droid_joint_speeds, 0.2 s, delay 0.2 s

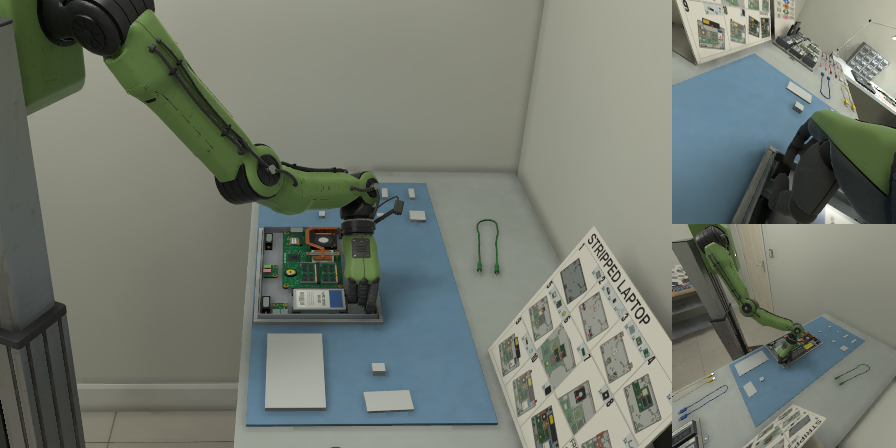R joints 18 28 49 -98 137, 345 -493 25, 0 -4 -100, -89 -46 2, 7, tips 18 31 107, 18 61 108, 7 45 64, -10 42 57. Torso joints 868. Base. Camera -931 -975 978, 80 35 -49, 42 -91 4

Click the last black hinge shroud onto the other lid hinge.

[0.00, 0.00, -0.01, 0.01, 0.00, 1.00, 0.000, 0.000, 0.000, 0.000, 0.000, 0.000, 0.000, 0.000, 0.000, 0.000, 0.000, 0.000, 0.000, 0.000, 0.000, 0.00]
